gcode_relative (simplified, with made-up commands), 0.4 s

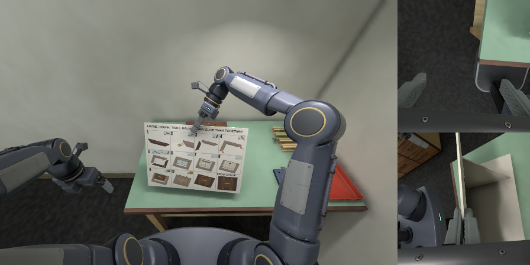R 474 19 1159, -38 53 -75, 86 -8 -50, 3. L 277 385 1042, 0 0 -100, 0 -100 0, 110. Base. Head 0 46. Camera 53 1 1574, 70 0 -72, 0 -100 0

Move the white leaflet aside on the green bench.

T1 G91 G1 X31.6 Y34.2 Z6.2 A0.0 B-0.2 C-16.1 S0.1
